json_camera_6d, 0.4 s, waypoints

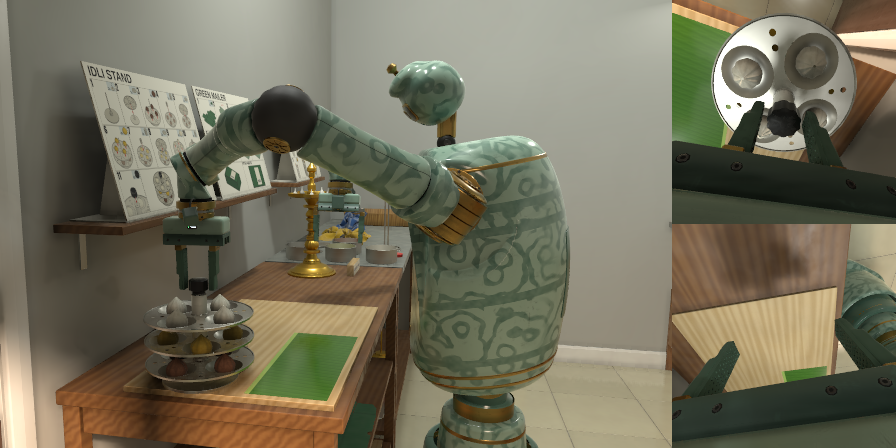R 6 39 1585, -4 100 -3, 99 4 -13, 110. L -252 108 1059, 0 99 13, -99 -2 11, 45. Base. Camera 448, 1 -99 -14
{"right": {"position": [0.006, 0.039, 1.585], "rotation": [0.125, 0.037, 0.992, 0.991, 0.035, -0.126], "gripper": 0.110}, "left": {"position": [-0.252, 0.108, 1.059], "rotation": [-0.108, 0.130, -0.986, -0.994, -0.017, 0.106], "gripper": 0.045}, "base": [0.000, 0.000, 0.000]}

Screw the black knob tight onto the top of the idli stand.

{"right": {"position": [0.006, 0.039, 1.585], "rotation": [0.125, 0.037, 0.991, 0.991, 0.035, -0.126], "gripper": 0.110}, "left": {"position": [-0.252, 0.110, 1.059], "rotation": [-0.108, 0.130, -0.986, -0.994, -0.016, 0.106], "gripper": 0.000}, "base": [0.000, 0.000, 0.000]}
